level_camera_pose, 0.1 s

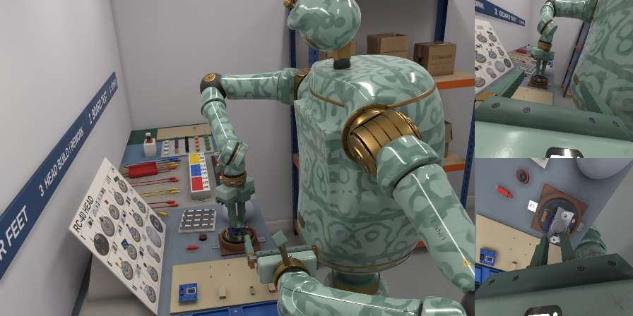R -43 624 1072, 0 100 1, 71 -1 70, 22. L 47 510 790, -13 1 99, 99 0 13, 110. Base. Camera 718, -3 37 93, 100 7 0
R489656518500600501571499570022 L512627448487501599599500513110 B500500500

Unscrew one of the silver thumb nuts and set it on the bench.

R489656518500600501597500524022 L512627448487500599599500513110
